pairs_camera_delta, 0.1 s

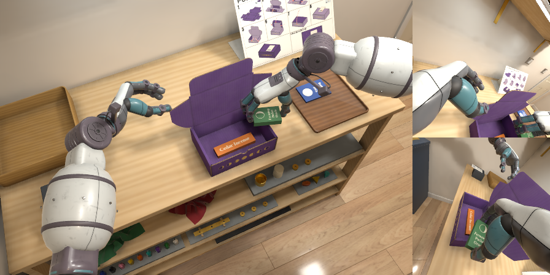R 186 -73 1079, 4 53 84, -100 9 -1, 81, tips 21 6 154, 30 107 155, 5 107 155. L -126 -105 977, 82 -3 57, 39 75 -53, 40, tips 21 -28 153, 30 -88 155, 6 -88 155. Base. Camera 1808, -5 -54 -84

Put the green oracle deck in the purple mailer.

R: position x=-60 y=+24 z=-8 rotation rx=-0.8 ry=-6.4 rz=-9.8 grip=-15 thumb thumb_x=+0 thumb_y=+15 thumb_z=+0 index index_x=+0 index_y=-9 index_z=+0 middle middle_x=+0 middle_y=-7 middle_z=-1 | L: position x=+0 y=+0 z=-1 rotation rx=+0.1 ry=+0.0 rz=+0.0 grip=-1 thumb thumb_x=+0 thumb_y=+0 thumb_z=+0 index index_x=+0 index_y=+0 index_z=+0 middle middle_x=+0 middle_y=+1 middle_z=+0 | base forward=+0 left=+0 turn_left=+0.0
